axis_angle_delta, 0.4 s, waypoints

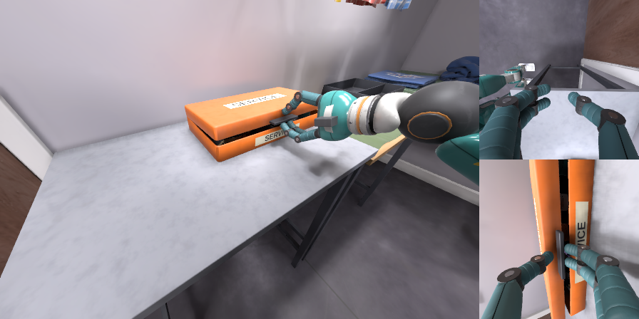R 431 -341 74, 93 2 -36, -36 -1 -93, 16, tips 0 -17 146, 12 16 147, -12 16 147. L 413 218 128, 0 -1 -100, 100 -1 0, 26, tips 0 22 146, 12 -21 147, -12 -21 147. Base. Head -32 38. Camera 181 -46 234, 67 -42 -62, -53 -85 0

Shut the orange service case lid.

right position: 0.0 0.1 -1.2; rotation: -0.03 -1.00 -0.04 3.5; gripper: 1.8; thumb: 0.0 -0.3 0.1; index: 0.0 0.0 0.0; middle: 0.0 0.0 0.0
left position: 0.0 0.0 -0.1; rotation: 0.04 1.00 -0.04 0.1; gripper: 2.6; thumb: 0.0 0.0 0.0; index: 0.0 0.0 0.0; middle: 0.0 0.0 0.0
base: 0.0 0.0 0.0
